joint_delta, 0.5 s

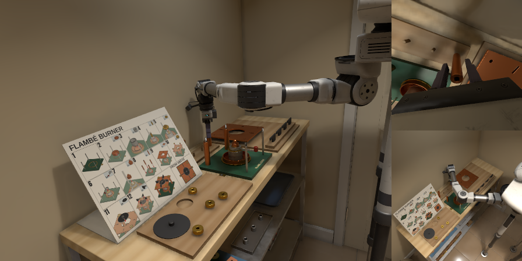R joints -47 93 92 85 86 88 109, 819 43 74, 0 0 -100, 55 -84 0, 40. Torso joints 668. Base. Camera 176 1033 482, 56 -77 -31, -82 -56 -10

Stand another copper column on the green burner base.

R500498501500502499500460
